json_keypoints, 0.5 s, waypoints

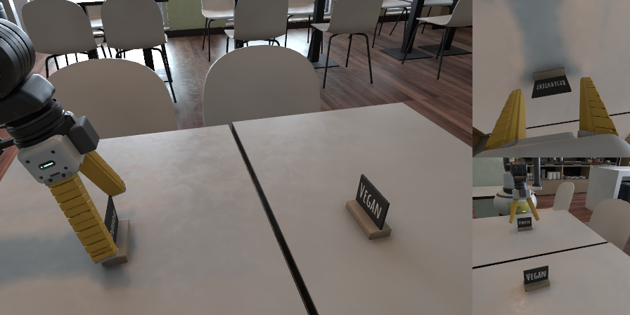R 495 -19 799, 29 -1 -96, 1 100 0, 111. Camera 601 -419 1149, 16 82 -55, 98 -21 -2
{"arm": {"points": [460.3, -18.5, 913.4, 494.1, -84.8, 798.7, 495.7, 46.2, 798.4]}}

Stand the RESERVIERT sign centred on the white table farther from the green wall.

{"arm": {"points": [449.6, -19.2, 994.0, 484.6, -84.5, 879.1, 484.7, 46.5, 879.4]}}
